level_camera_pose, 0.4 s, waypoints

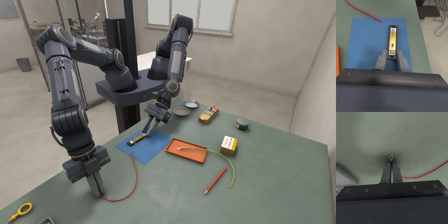R -198 475 333, 24 94 -24, 69 1 73, 4. L -86 470 616, -50 67 -54, -73 0 68, 24. Camera 489, 1 51 86, 100 -2 0
R450619333524594476569501573004 L478617404450567446427500568024

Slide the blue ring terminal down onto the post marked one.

R450619333525594477569499573000 L478617404449567446427500568000
